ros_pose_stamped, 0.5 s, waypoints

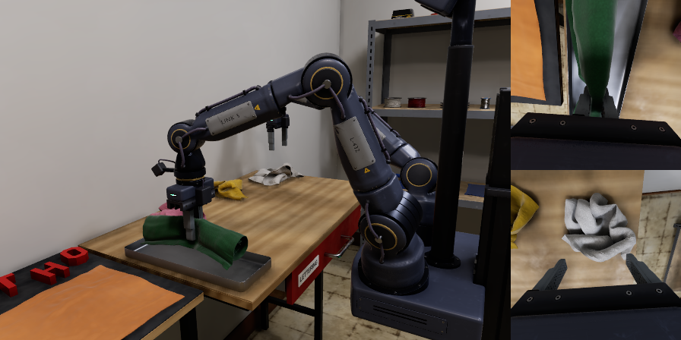R 623 -322 951, -1 0 -100, 1 -100 0, 100. L 450 402 878, 0 0 -100, 1 -100 0, 15. Base. Camera -106 1013 1219, 52 -82 -24, -85 -53 -3
right_pose: {position: {x: 0.6228, y: -0.3216, z: 0.9511}, orientation: {x: -1.000, y: -0.007, z: 0.003, w: 0.001}}
right_gripper: {position: 0.1004}
left_pose: {position: {x: 0.4496, y: 0.4023, z: 0.8777}, orientation: {x: -1.000, y: -0.006, z: 0.000, w: 0.000}}
left_gripper: {position: 0.0152}
base: {forward: 0.0000, left: 0.0000, turn_left: 0.000}

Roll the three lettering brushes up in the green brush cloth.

right_pose: {position: {x: 0.6227, y: -0.3217, z: 0.9512}, orientation: {x: -1.000, y: -0.007, z: 0.003, w: 0.002}}
left_pose: {position: {x: 0.4443, y: 0.3354, z: 0.9066}, orientation: {x: -0.997, y: 0.080, z: 0.000, w: 0.001}}
left_gripper: {position: 0.0099}
base: {forward: -0.0001, left: 0.0002, turn_left: 0.000}
